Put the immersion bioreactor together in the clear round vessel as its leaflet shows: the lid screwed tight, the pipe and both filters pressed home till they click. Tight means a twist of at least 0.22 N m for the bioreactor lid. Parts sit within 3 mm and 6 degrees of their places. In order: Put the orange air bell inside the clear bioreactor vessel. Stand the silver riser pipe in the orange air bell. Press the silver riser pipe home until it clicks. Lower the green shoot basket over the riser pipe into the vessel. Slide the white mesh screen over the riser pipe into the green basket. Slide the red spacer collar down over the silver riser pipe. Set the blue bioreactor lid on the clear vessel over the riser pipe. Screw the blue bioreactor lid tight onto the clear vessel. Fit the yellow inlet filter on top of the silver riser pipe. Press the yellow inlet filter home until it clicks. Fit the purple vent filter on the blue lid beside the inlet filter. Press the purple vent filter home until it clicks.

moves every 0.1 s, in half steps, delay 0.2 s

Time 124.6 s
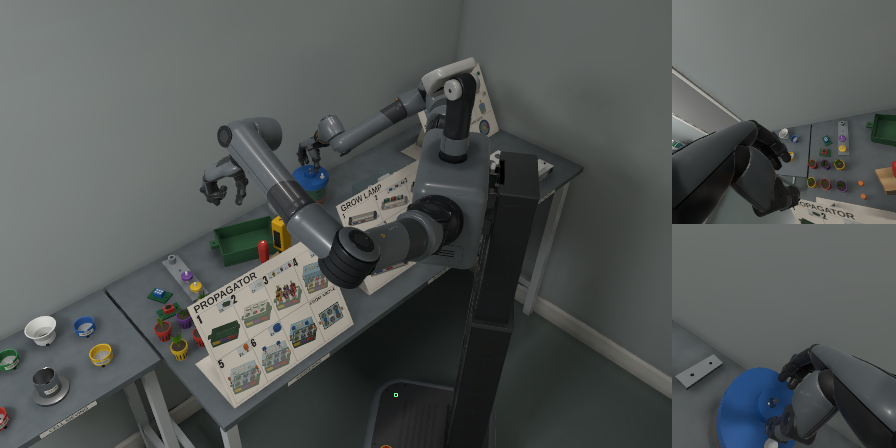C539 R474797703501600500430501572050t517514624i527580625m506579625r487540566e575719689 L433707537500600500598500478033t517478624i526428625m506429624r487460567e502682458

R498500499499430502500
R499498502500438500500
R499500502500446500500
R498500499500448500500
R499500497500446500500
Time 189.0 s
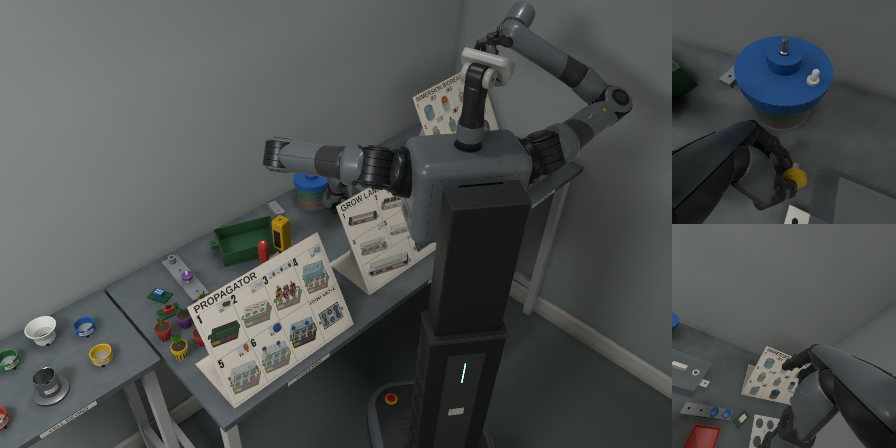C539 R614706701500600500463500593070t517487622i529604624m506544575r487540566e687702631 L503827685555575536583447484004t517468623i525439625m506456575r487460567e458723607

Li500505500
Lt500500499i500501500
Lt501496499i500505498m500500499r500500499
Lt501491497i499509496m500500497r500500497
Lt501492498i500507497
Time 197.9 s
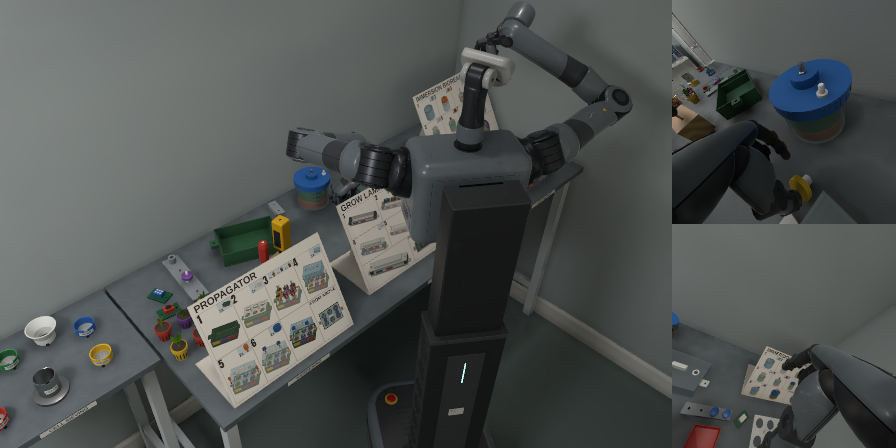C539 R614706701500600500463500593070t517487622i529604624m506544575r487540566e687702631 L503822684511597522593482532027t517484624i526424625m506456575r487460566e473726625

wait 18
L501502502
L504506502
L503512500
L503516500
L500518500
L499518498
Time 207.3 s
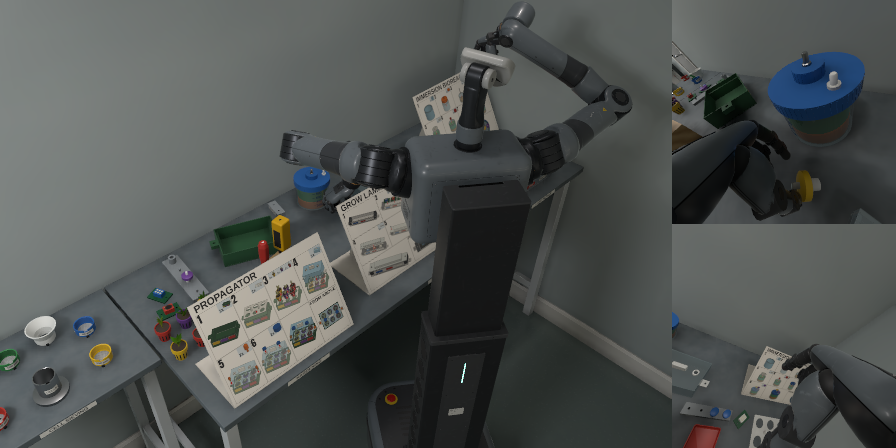C539 R614706701500600500463500593070t517487622i529604624m506544575r487540566e687702631 L498827680511597523597484520027t517484624i526424625m506456575r487460566e469726621

L513504508510506510500
L507508512508504507500
L501510514
L501510514501502502500
L500506510
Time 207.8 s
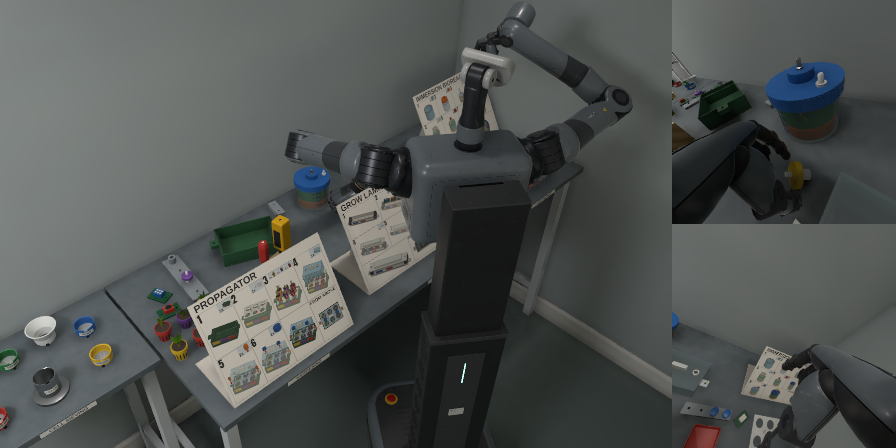C539 R614706701500600500463500593070t517487622i529604624m506544575r487540566e687702631 L501828682504595531599491514027t517484624i526424625m506456575r487460566e472727624

hold
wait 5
Lt500498500
Lt500493500i499505500
Lt500494500
Lt500495500
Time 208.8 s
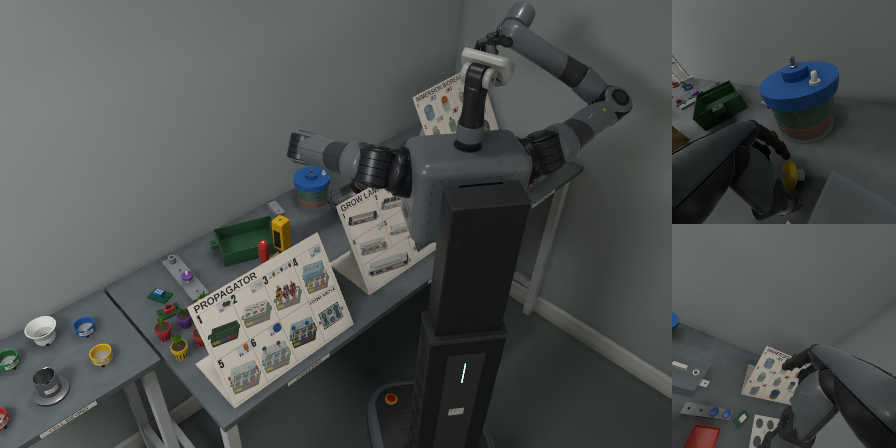C539 R614706701500600500463500593070t517487622i529604624m506544575r487540566e687702631 L501829684504595531599492513027t517484624i526424625m506456575r487460566e474728625

Lt500496500i499505500
Lt500496500
Lt500499500i500501500
Lt501495499i500504499m500500499r500500499
Lt501491498i499508498m500500497r500500497
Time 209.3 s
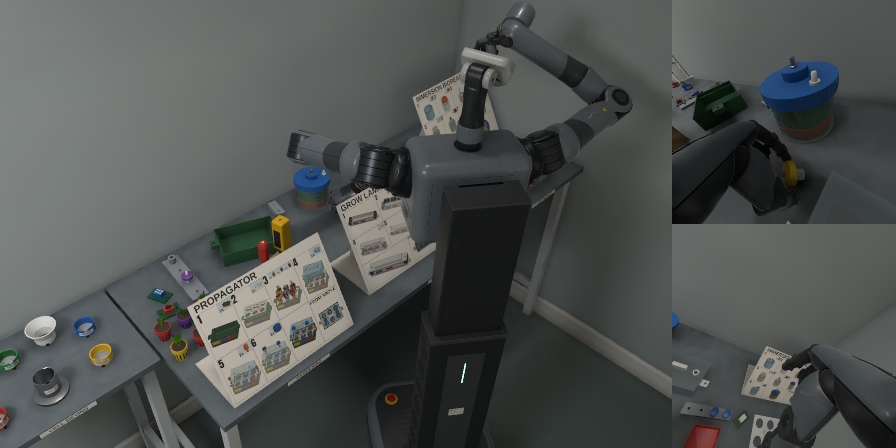C539 R614706701500600500463500593070t517487622i529604624m506544575r487540566e687702631 L501829684504595531599492513018t516477624i526429625m506456575r487460566e474728625

Li499509498
Lt501491498i499510498m500500497r500500497
Lm500500497r500500497
Lm500500497
Lm500500497r500500497
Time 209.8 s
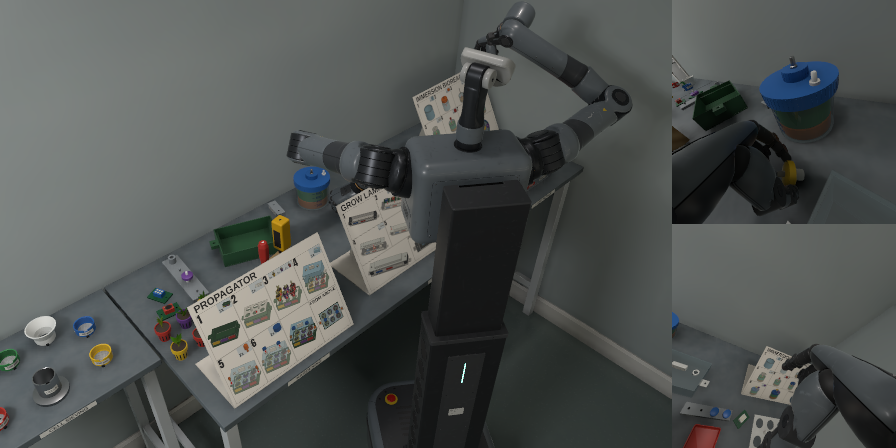C539 R614706701500600500463500593070t517487622i529604624m506544575r487540566e687702631 L501829684504595531599492513017t516476623i526430625m506456571r487460563e474728625

hold
Lm500500497r500500497
hold
hold
Lm500500497r500499498
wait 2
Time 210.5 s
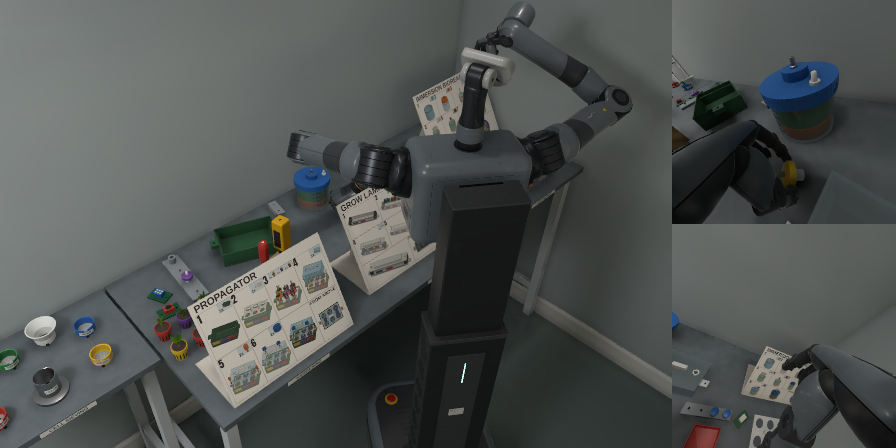C539 R614706701500600500463500593070t517487622i529604624m506544575r487540566e687702631 L501829684504595531599492513017t516476623i526430625m506456566r487460558e474728625

Lm500499499r500498499
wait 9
Lt503491499
hold
hold
hold
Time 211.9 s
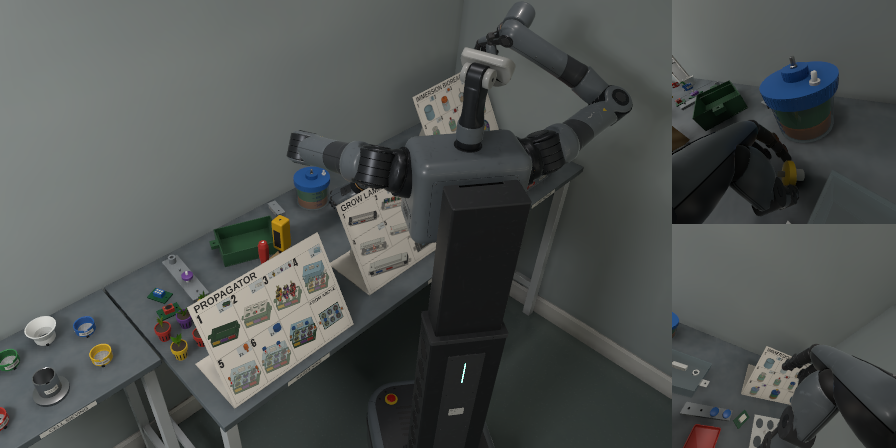C539 R614706701500600500463500593070t517487622i529604624m506544575r487540566e687702631 L501829684504595531599492513017t516476624i526430625m506455563r486457556e474728625

hold
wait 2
L500488500
L499474498
L492464493490504500500
L483464488481510502500
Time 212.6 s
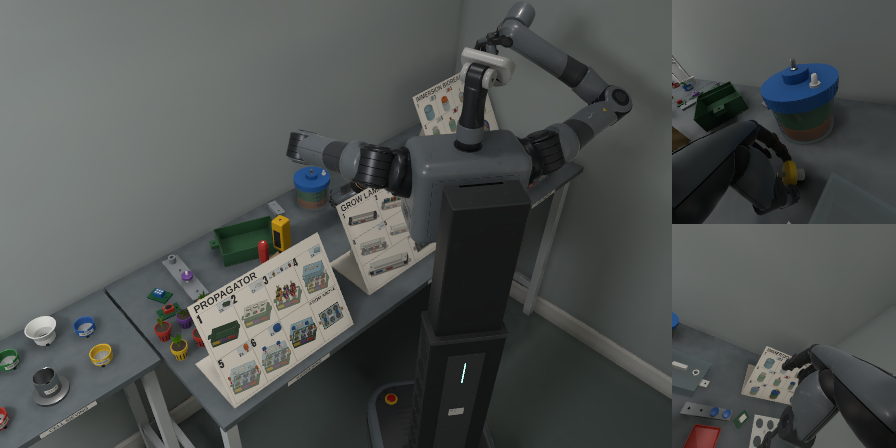C539 R614706701500600500463500593070t517487622i529604624m506544575r487540566e687702631 L501827684504595532599492513017t517476624i526430625m506455563r486457556e473728625

L474472482474514505500
L468484477468516504500
L465490477466518505500
L464494475468518507500
L466496475469516508500
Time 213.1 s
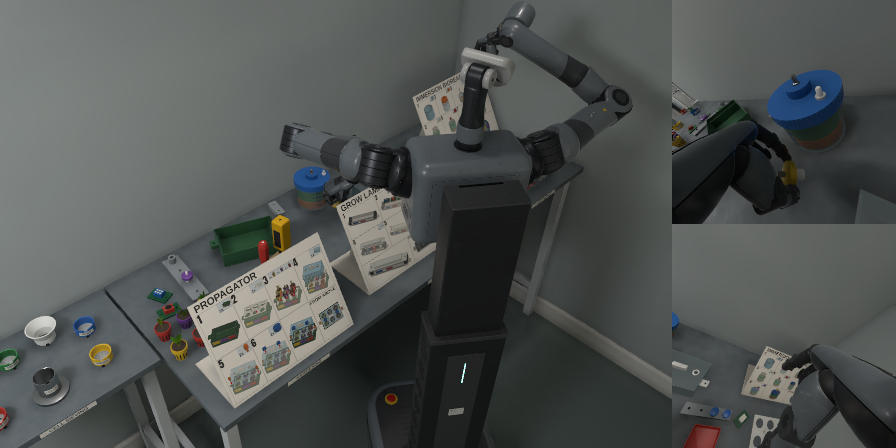C539 R614706701500600500463500593070t517487622i529604624m506544575r487540566e687702631 L495820678504599510600496503017t517476624i526430625m506455563r486457556e469721623

L466496475470516510500
L465496474468518511500t501490498
L465496474468518511500
L466498475470516513500
L466498475471516514500
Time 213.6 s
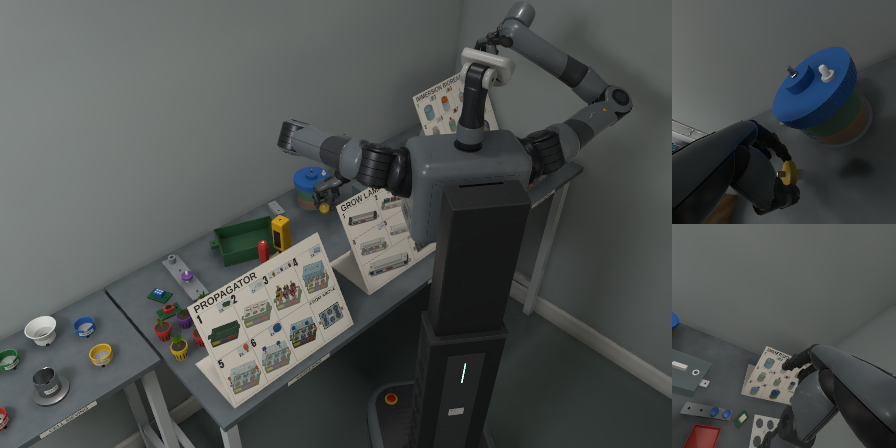C539 R614706701500600500463500593070t517487622i529604624m506544575r487540566e687702631 L485819670494598480599503486017t517476624i526430625m506455563r486457556e468718622

L468496474471518514500
L468498474472518516500
L471508474473518518500
L476518478475516516500
L484528485484510512500
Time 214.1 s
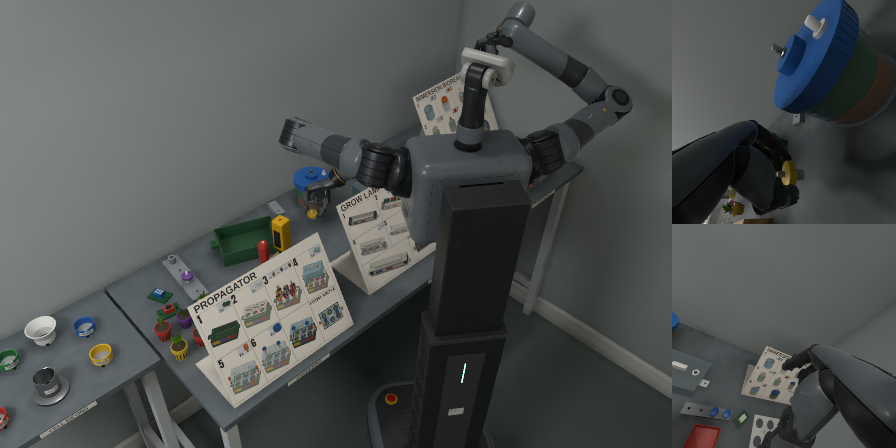C539 R614706701500600500463500593070t517487622i529604624m506544575r487540566e687702631 L475818662475586456594510467017t516476624i526430625m506455563r486457556e469718623

L492532493494504505500
L498520497
L500506500500500500500
L500500500
hold
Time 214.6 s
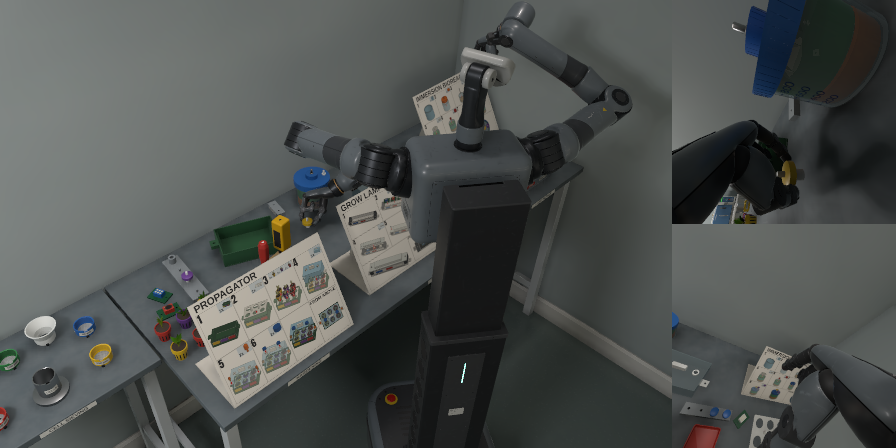C539 R614706701500600500463500593070t517487622i529604624m506544575r487540566e687702631 L472824659467580449591513460017t516476624i526430625m506455563r486457556e473722626

hold
hold
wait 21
L500506500
L500512500
L500514500
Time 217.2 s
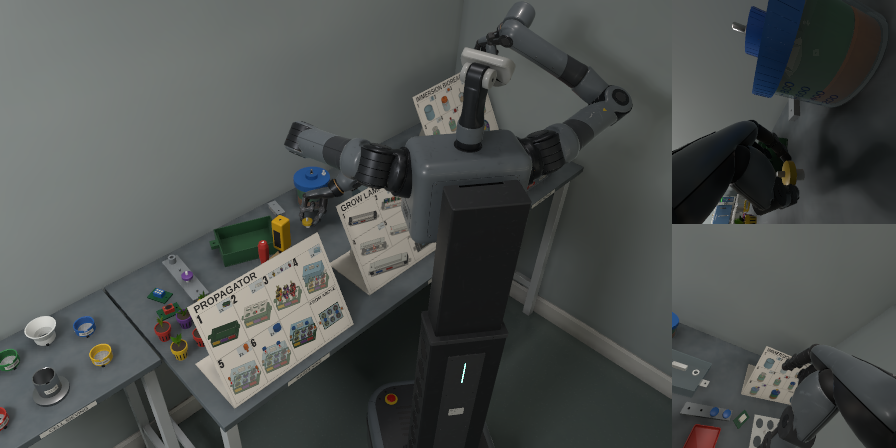C539 R614706701500600500463500593070t517487622i529604624m506544575r487540566e687702631 L472824659467580450591513460017t516476624i526430625m506455563r486457556e473722626

L500512500
L500510500
L500506500
hold
hold
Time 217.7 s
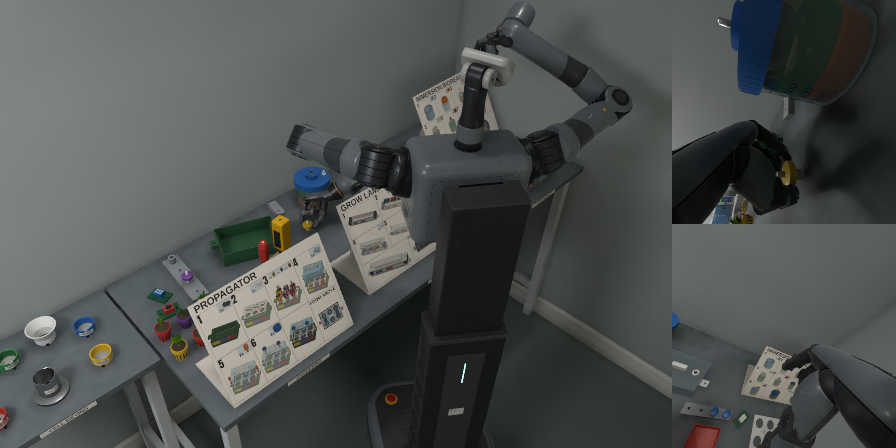C539 R614706701500600500463500593070t517487622i529604624m506544575r487540566e687702631 L472827659467580449591513460017t516476624i526430625m506455563r486457556e474725626

hold
L500500500
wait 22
Lt502493498i499507498
Lt501498500i500502500
L500502500t500501500i500499500
Lt500501500i500499500
Lt500502500i500498500
Lt500502500i500498500
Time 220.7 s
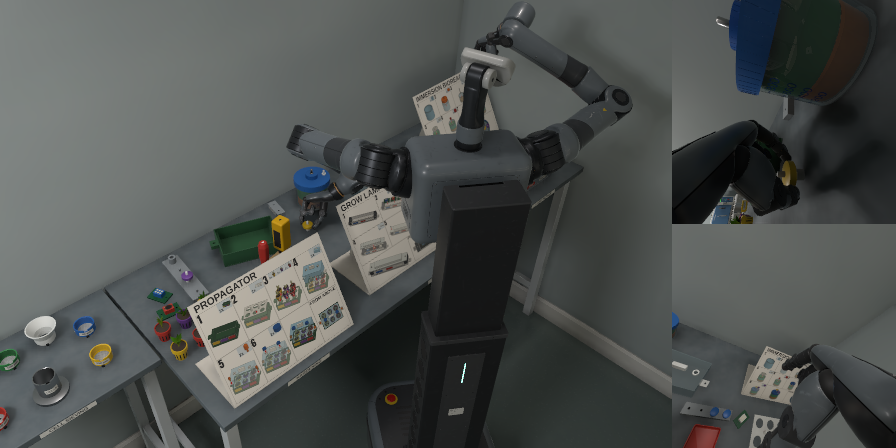C539 R614706701500600500463500593070t517487622i529604624m506544575r487540566e687702631 L472828659467580450591513460019t516477624i526429625m506455563r486457556e474725627

Lt500506500i500495500m500501502r500501502
Lt500507500i500494500m500501505r500501505
Lm500500506r500501505
Lm500500506r500501505
Lm500500506r500501505
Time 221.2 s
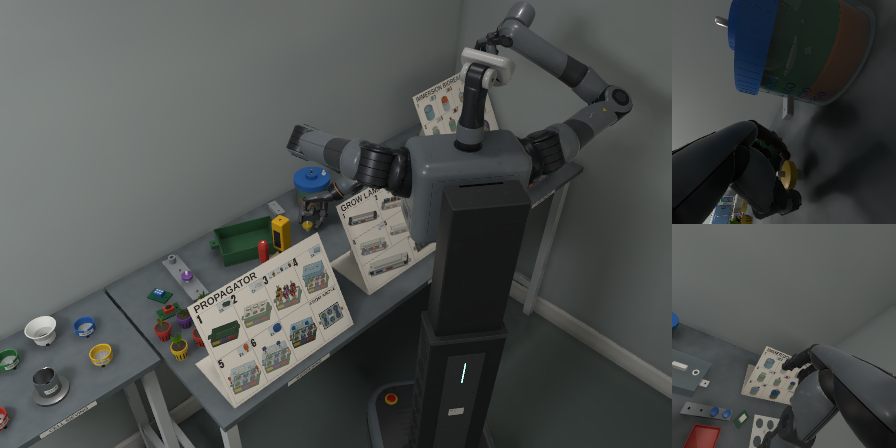C539 R614706701500600500463500593070t517487622i529604624m506544575r487540566e687702631 L472828659467580450591513460028t516484624i526423625m506456566r487458559e475725627

Lm500501505r500501505
L499498498r500501504
L499486498m500500502
L500472500
L502462499502500499500
